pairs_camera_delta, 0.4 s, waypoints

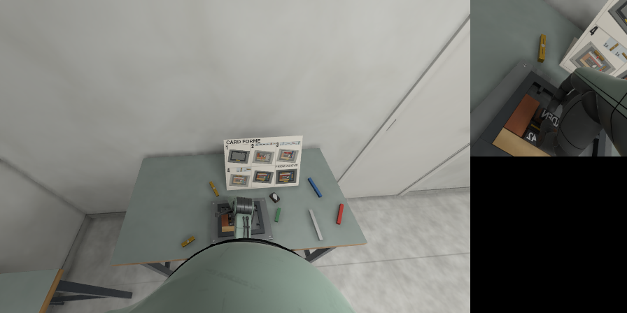R -11 299 924, -5 80 60, -9 -60 79, 7, tips 22 37 129, 24 71 131, 8 54 76, -13 51 67. Base. Head 10 50. Camera 939, 0 -64 -77

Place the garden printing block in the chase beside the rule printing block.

position x=-5 y=+9 z=+4 rotation rx=+0.1 ry=+0.0 rz=+0.0 grip=-7 thumb thumb_x=+1 thumb_y=+7 thumb_z=-3 index index_x=+1 index_y=-6 index_z=-3 middle middle_x=+0 middle_y=+0 middle_z=+1 ring ring_x=+0 ring_y=+0 ring_z=+0 | base forward=+0 left=+0 turn_left=+0.0
